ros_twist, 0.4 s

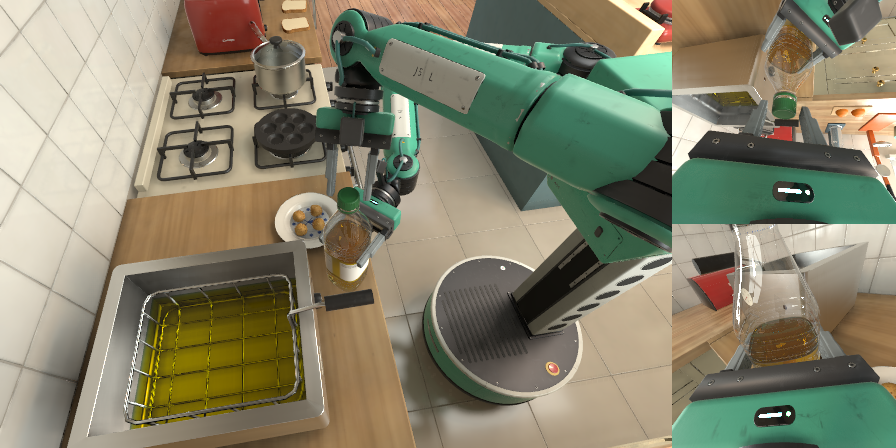R 658 37 136, 71 69 -14, 69 -72 0, 79. L 644 17 282, 18 51 -84, -94 34 1, 47. Camera 709 364 689, -7 -57 -82, -99 15 -2

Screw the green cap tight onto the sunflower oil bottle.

right_twist: {linear: {x: 0.000, y: 0.001, z: 0.000}, angular: {x: 0.00, y: 0.00, z: 0.00}}
right_gripper: {position: 0.069}
left_twist: {linear: {x: 0.002, y: 0.008, z: -0.003}, angular: {x: -0.64, y: 0.24, z: 0.00}}
left_gripper: {position: 0.047}
